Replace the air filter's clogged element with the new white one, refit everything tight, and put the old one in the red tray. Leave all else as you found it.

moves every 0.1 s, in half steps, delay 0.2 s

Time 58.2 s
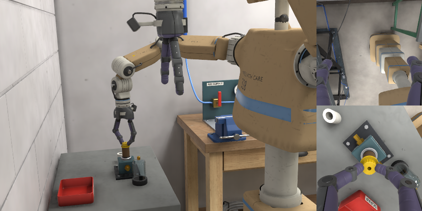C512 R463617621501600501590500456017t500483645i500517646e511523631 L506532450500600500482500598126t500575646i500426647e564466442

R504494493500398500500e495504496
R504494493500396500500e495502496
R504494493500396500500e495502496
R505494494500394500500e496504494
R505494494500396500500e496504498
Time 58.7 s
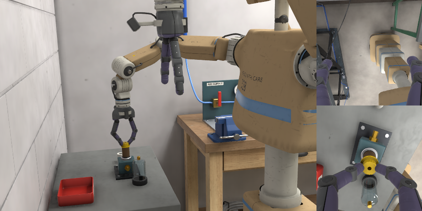C512 R462617621500600501586500551017t500483645i500517646e511523632 L506532450500600500482500598126t500575646i500426647e564466442

R504494495500396500500e496500494
R504494495498396499500
R504494495498402499500
R504494495499416502500
R504494495499428502500
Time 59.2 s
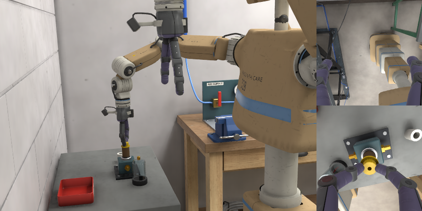C512 R462617621500600500494500600017t500484645i500517646e511521631 L506532449500600500482500598126t500575646i500426647e564466442

R503494495500436500500e493484483
R504494495500458500500
R504494495500484500500
hold
hold
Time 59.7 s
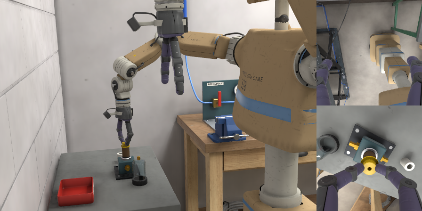C512 R462617621500600500442500581017t500484645i500517646e510518630 L506532450500600500482500598126t500575646i500426647e564466442

R504492495t500528485i500459475
Rt500512495i500481493
Rt500499500i500501500
R504492495500510500500t500497500i500502500
R504494497500546500500t500495500i500503499
R503496499500584500500t500493500i500504499
R503496499500600500500i500504499e498532504
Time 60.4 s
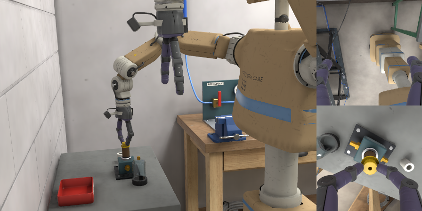C512 R463616621500600500448500585023t500481645i500521647e510518630 L507532449500600500482500598126t500575646i500426647e564466442

R504498500500604500500t500497501
R506498501500604500500i500501500
R504496497500604500500
R504496497500606500500
R504496497500604500500
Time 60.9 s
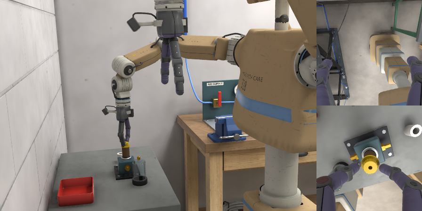C512 R462616621500600500539500592034t500475646i500525646e511524632 L506532450500600500482500598126t500575646i500426647e564466442

R504498497500604500500
R505498498500606500500
R504496500500604500500e496500494
R503496499500604500500
R502494496500604500500e496500489
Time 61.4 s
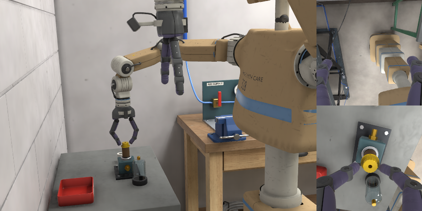C512 R462616621500600500597500526033t500475646i500525646e511528633 L506532450500600500482500598126t500575646i500426647e564466442

R504498497500602500500e495496491
R504496497500604500500
R505494498500604500500e496504494
R504496500500606500500e495498491 Le494502504
R503498499500604500500
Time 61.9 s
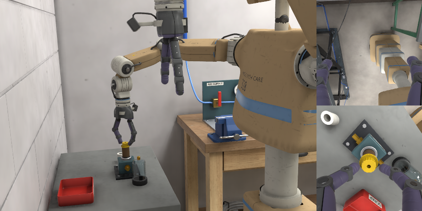C512 R462616621500600500574500433033t500475646i500525646e511527633 L506532450500600500482500598126t500575646i500426647e564466442

R505496498498604499500e496504494
R505496498498604499500 Le493502505
R504496497500604500500e497498492
R504498500500604500500
R502494496500604500500e496496489
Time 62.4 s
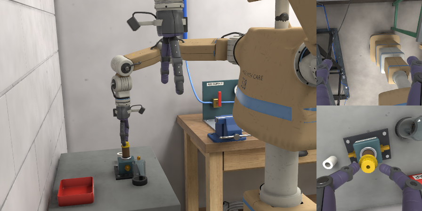C512 R463617621500600499474500404033t500475646i500525646e511527633 L507532449500600500482500598126t500575646i500426647e564466442

R505498498500604500500
R504496497500606500500e496500494
R504496500500606500500
R504496497500604500500e497500492
R505498498500604500500e496498494
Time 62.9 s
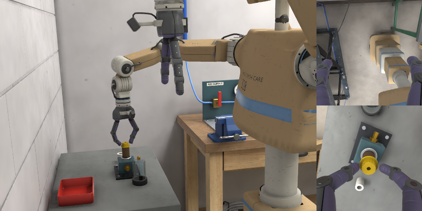C512 R462616621500600500405500470033t500475646i500525646e511527633 L507532450500600500482500598126t500575646i500426647e564466442

R504496497500602500500
R503496499500600500500
R504496500500578500500
R505496498500554500500
R504496497500540500500
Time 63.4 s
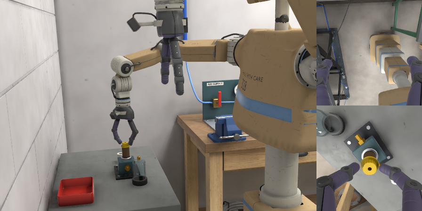C512 R462616621500600500421500561033t500475646i500525646e511529633 L507532450500600500482500598126t500575646i500426647e564466442

R502496496500540500500
R502496496502538501500e495526491
R505496498502526501500
R506498501500510500500
hold
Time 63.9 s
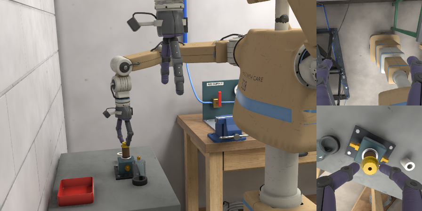C512 R462616621500600500450500587033t500475646i500525646e512533633 L506532449500600500482500598126t500575646i500426647e564467443

hold
R506498496500498500500t500504500i500497500
Rt500505500i500495500
R505498498500498500500t500505500
R503498499t500505500i500495500
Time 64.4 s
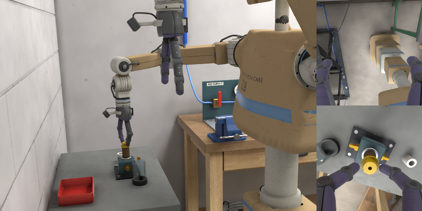C512 R463617621500600500451500587030t500477646i500524646e512533633 L506532449500600500482500598126t500575646i500426647e564467443

Rt500505500i500501500
Rt500505500i500501500
Rt500507498i500490497
R504496497500492500500t500519491i500470487
R503496499499456502500t500530482i500456474e493486496
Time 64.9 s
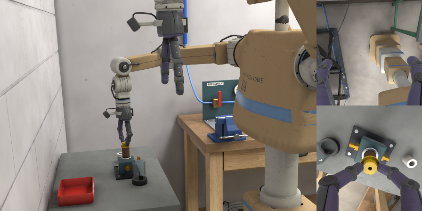C512 R463617621500600500450500587023t500483647i500522647e512534633 L507532450500600500482500598126t500575646i500426647e564467443

R503496499499418502500t500532480i500454470e495468496
R504496497502398501500t500533480i500454470
R504494497502394501500e494474490
R501494498500394500500
R501494498500394500500
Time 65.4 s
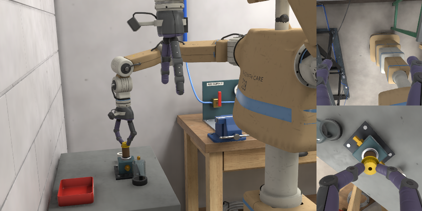C512 R463617621500600500409500542017t500485645i500518646e511527633 L507532449500600500482500598126t500575646i500426647e564466442

R502494496499396502500
R500494496499394502500
R500494496500394500500
R501494494500394500500
R501494494500396500500
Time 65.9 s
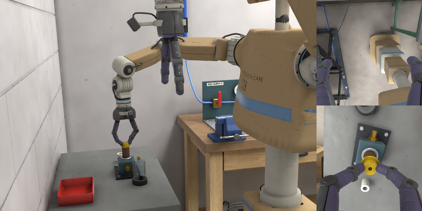C512 R463617621500600500416500446017t500485646i500518646e511524632 L507532450500600500482500598126t500575646i500426647e564466442

R501494494500396500500e495498493
R502494492499394502500
R502494492499394502500e497502496
R502494492500396500500e495504493
R502494492500398500500e495504493
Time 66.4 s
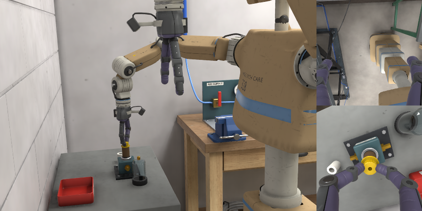C512 R463617622500600500501500400017t500484646i500518646e511523632 L506532450500600500482500598126t500575646i500426647e564466442

R504494491500392500500e495502491
R504494491500392500500e495500496
R504494491500396500500e495504496
R506494492500396500500e496502494
R506494492500396500500e496500494
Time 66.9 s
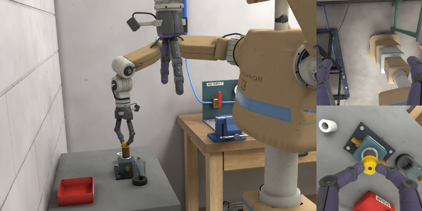C512 R462617621500600501584500446017t500484646i500518646e511523632 L506532450500600500482500598126t500575646i500426647e564466442

R505494494500394500500e496504494
R505494494498394499500e495504496
R507494495500394500500e497504496
R507494495500396500500e496502494
R507494495500398500500e496498494
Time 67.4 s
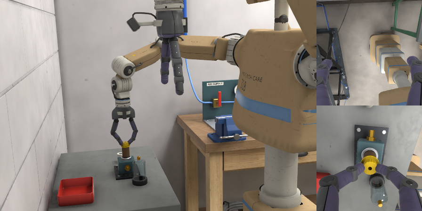C512 R462617621500600500591500542017t500484646i500518646e511523632 L506532450500600500482500598126t500575646i500426647e564466442

R506494496500396500500e496502494
R506494496500396500500
R506494496500394500500
R506494496500396500500
R505494498500402500500
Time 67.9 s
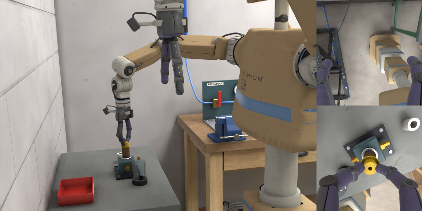C512 R462617621500600500514500599017t500485645i500518646e511521632 L506532449500600500482500598126t500575646i500426647e564466442

R504494497500410500500
R504494497500438500500
R504494497500472500500
hold
hold
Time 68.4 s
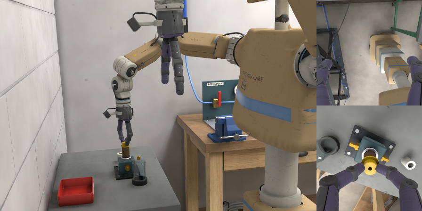C512 R463617621500600500442500581017t500485645i500518646e510517630 L507532450500600500482500598126t500575646i500426647e564466442

hold
R504492497t500529483i500458474
Rt500514494i500479491
R504492497t500499500i500500501
R504492497500508500500t500498500i500502500
R504494497500544500500t500496500i500504500
R503496499500584500500t500493500i500505499
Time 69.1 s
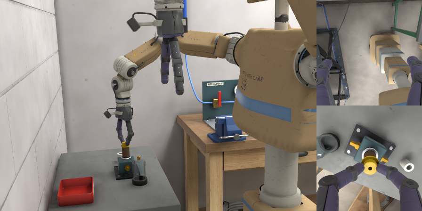C512 R463616621500600500444500583022t500482646i500521647e510517630 L507532450500600500482500598126t500575646i500426647e564466442

R504496500500600500500t500493500i500505499e500532509
R504498500500604500500i500502500
R504498500500606500500
R504496497500604500500i500499500
R505496498500604500500i500499500
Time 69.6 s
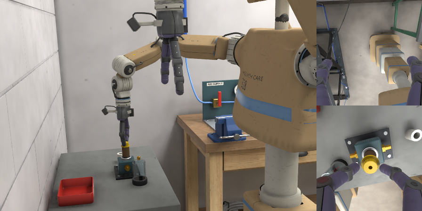C512 R462616621500600500530500595034t500475646i500526646e511523632 L506532450500600500482500598126t500575646i500426647e564466442

R505498498500604500500
R503496499500602500500
R503496499501602498500
R504496497500606500500e495498491
R504496497500604500500
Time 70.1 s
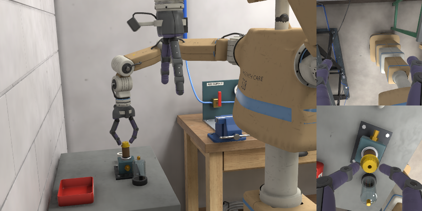C512 R462616621500600500594500535033t500475646i500525646e512527633 L507532450500600500482500598126t500575646i500426647e564466442

R505496498500606500500e496502494
R505498498500604500500
R504496497500604500500e495498491
R504496497500604500500
R504496497500604500500e495502493
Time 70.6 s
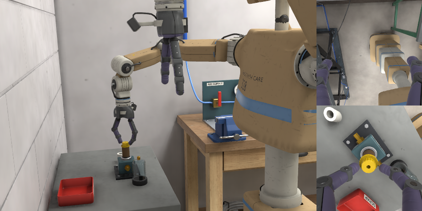C512 R463616621500600500574500433033t500475646i500525646e511527633 L507532450500600500482500598126t500575646i500426647e564466442

R504496500500606500500
R503496499500606500500e495500491
R504498497500606500500e496496489
R504496497500604500500
R504496497500606500500e496502494
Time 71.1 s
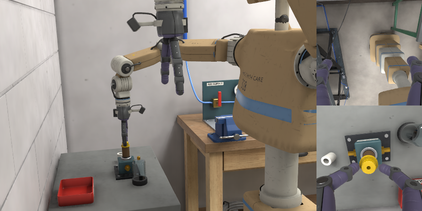C512 R463616621500600500484500401033t500475646i500525646e511527633 L507532450500600500482500598126t500575646i500426647e564466442

R505496498500604500500 Le496500505
R504494500500604500500e496498494
R503496499499606502500
R504498497499606502500e498504499
R505496498500606500500
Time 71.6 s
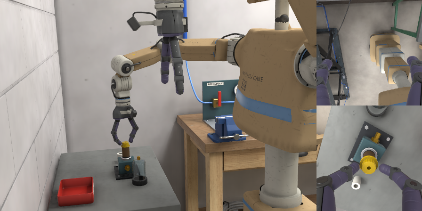C512 R462616621500600500408500460033t500475646i500525646e511527633 L507532449500600500482500598126t500575646i500426647e564466442

R504496497500604500500e495496493
R504498497500604500500
R504494497500600500500
R504496500500576500500
R504498500500554500500
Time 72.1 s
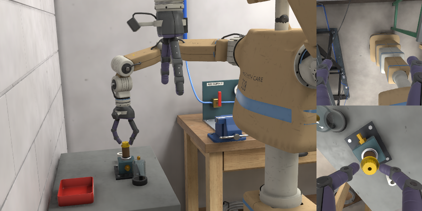C512 R463616621500600500417500555033t500475646i500525646e511528633 L507532450500600500482500598126t500575646i500426647e564466442

R504498497500544500500
R504496497500540500500
R502496496500538500500e495530491
R503496499500524500500 Le493504505
R506498501
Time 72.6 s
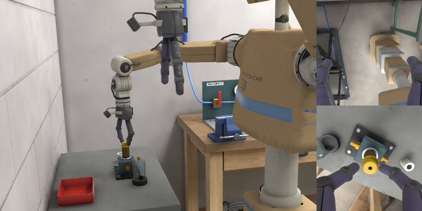C512 R462616621500600500449500586033t500475646i500525646e512532633 L507532449500600500482500598126t500575646i500426647e564467443

hold
hold
Rt500504500i500495500e497514492
R504498497502498501500
R505500498t500504500
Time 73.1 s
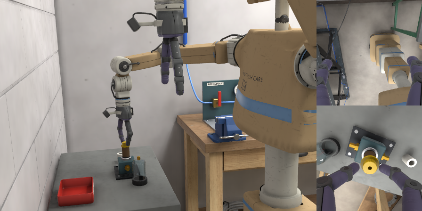C512 R462616621500600500451500587032t500476646i500524646e512534633 L507532449500600500482500598126t500575646i500426647e564466442

Rt500504500i500495500
Rt500504500i500495500
Rt500504500i500501500
Rt500500501i500498499
R504496497500492500500t500512495i500480492
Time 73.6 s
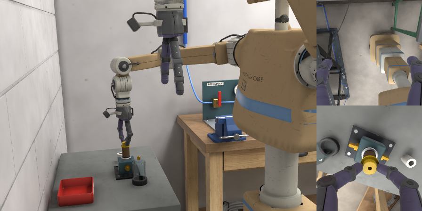C512 R462616621500600500451500587022t500481646i500520647e512534633 L506532450500600500482500598126t500575646i500426647e564466442

R504496497500454500500t500524488i500462480e495478493
R504496497499416502500t500532481i500453469e496462498
R504494497499400502500
R504494495500398500500t500531481e495470488
R504494497500396500500t500531482
